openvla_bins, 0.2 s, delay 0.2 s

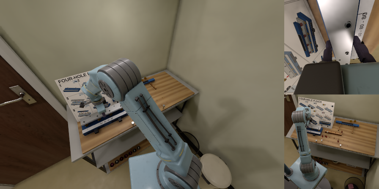R -271 102 681, -2 68 73, 52 63 -58, 47. Head -12 45. Camera 642, 0 -71 -71

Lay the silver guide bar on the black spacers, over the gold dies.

127 130 130 128 128 128 133 128 128
